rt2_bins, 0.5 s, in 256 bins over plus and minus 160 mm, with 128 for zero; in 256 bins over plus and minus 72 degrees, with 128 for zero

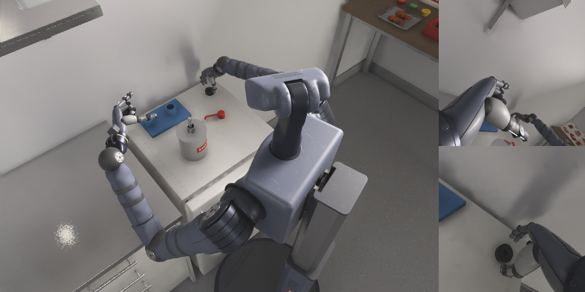R 692 -475 43, 0 0 -100, 97 -26 0, 63, tips 15 9 125, 23 88 125, 6 86 125, -10 40 66, -21 39 60. L 550 39 421, -10 -99 -14, -97 13 -20, 72, tips 15 12 123, 16 -105 124, 6 -44 74, -10 -40 67, -21 -39 59. Base. Camera -149 509 1220, 39 -48 -79, -80 -60 -3

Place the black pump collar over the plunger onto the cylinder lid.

0 128 128 110 128 128 128 121 128 130 128 128 124 128 128 124 128 128 128 127 128 128 128 128 128 128 128 128 128 64 128 128 128 128 128 128 128 128 128 128 128 128 128 128 128 128 128 128
